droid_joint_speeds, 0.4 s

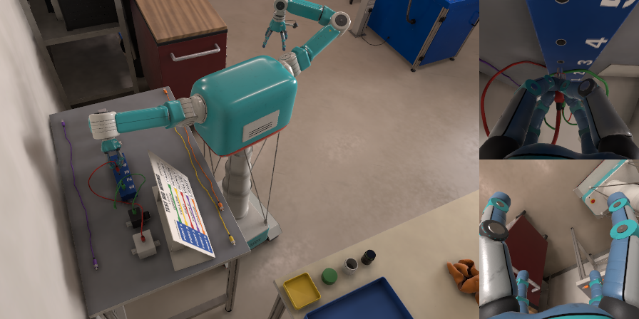R joints 69 108 -42 129 121 -98 -45, 283 -392 318, 0 0 -100, 0 100 0, 126, tips 0 -73 123, 72 0 123, 0 72 123, -72 0 123. L joints 30 106 -66 112 -84 91 -39, 143 580 83, -65 14 -75, 40 -78 -48, 5, tips 0 4 121, 5 0 122, 0 -14 122, -16 0 121. Torso joints 489. Base. Camera -940 756 1419, 48 -39 -78, -57 -82 6

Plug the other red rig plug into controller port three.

[0.00, 0.00, 0.00, 0.00, 0.00, 0.00, 0.00, 0.00, 0.000, 0.000, 0.000, 0.000, 0.000, 0.000, 0.000, 0.000, 0.000, 0.000, 0.000, 0.000, -0.01, -0.04, 0.00, -0.02, -0.02, 0.00, 0.02, 1.00, 0.000, 0.000, 0.000, 0.000, 0.000, 0.000, 0.000, 0.000, 0.000, 0.000, 0.000, 0.000, 0.000, 0.000, 0.000, 0.000]
